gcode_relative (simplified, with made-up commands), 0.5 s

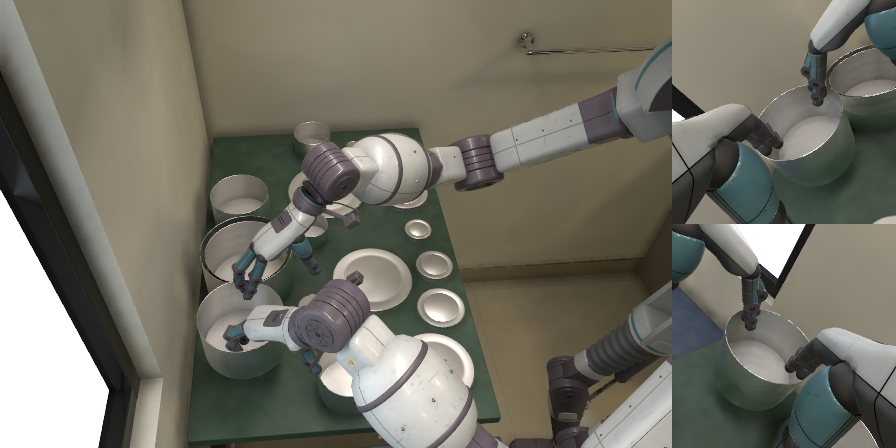R 779 26 188, 0 4 -100, 88 48 2, 119, tips 21 -14 152, 30 130 154, 7 131 155. L 759 196 187, 1 -4 -100, -97 26 -2, 119, tips 21 14 152, 30 -130 154, 7 -131 154. Base. Camera 603 768 1141, 6 -69 -72, -100 -9 0

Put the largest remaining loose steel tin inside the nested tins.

T1 G91 G1 X-3.0 Y-19.3 Z44.4 A-0.1 B-0.2 C-1.8 S119.0
T1 M100 (middle) -1.1 -0.9 -0.3
T2 G91 G1 X1.7 Y-18.8 Z44.2 A-0.4 B0.0 C-1.7 S119.0
